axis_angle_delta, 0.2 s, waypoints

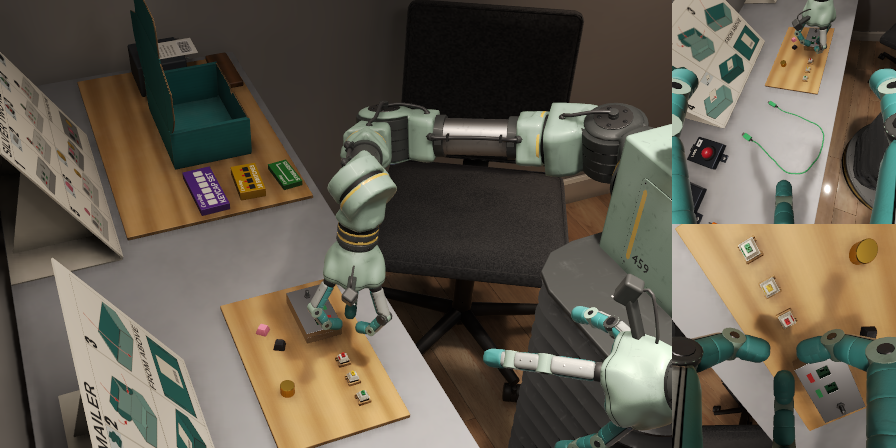R 495 -199 74, 12 11 -99, 52 -86 -4, 24, tips 0 -21 133, 17 10 132, -17 10 132. L 440 185 343, 33 -76 -56, -82 -53 23, 142, tips 0 82 147, 71 -41 147, -71 -41 147. Base. Camera 887 660 1040, -31 -71 -63, -92 39 0

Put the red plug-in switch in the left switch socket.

right position: 1.0 0.5 -1.9; rotation: -0.66 0.73 -0.14 6.7; gripper: 2.5; thumb: 0.0 0.0 0.0; index: 0.0 0.0 0.0; middle: -0.1 0.0 0.1
left position: 0.0 0.0 0.0; rotation: 0.02 -0.97 -0.26 0.1
base: 0.0 0.0 0.0
